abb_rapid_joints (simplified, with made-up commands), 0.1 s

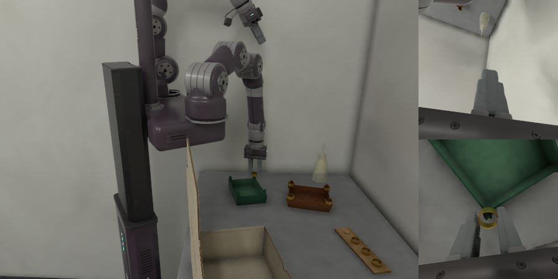R joints -33 68 26 71 0 15 -15, 401 35 70, 0 0 -100, -75 66 0, 27. L joints -19 -11 9 104 -1 47 1, 428 65 633, 49 -16 -85, 32 95 0, 0. Torso joints 941. Base. Camera -314 -974 658, 41 85 -33, 90 -44 -1
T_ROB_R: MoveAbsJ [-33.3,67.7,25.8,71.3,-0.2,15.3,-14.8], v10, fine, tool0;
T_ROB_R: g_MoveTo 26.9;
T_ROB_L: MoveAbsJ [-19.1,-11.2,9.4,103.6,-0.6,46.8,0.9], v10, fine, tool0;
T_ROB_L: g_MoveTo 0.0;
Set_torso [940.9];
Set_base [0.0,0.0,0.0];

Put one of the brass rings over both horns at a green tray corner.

T_ROB_R: MoveAbsJ [-33.3,69.7,25.7,69.8,-0.2,14.9,-14.8], v80, fine, tool0;
T_ROB_R: g_MoveTo 0.9;
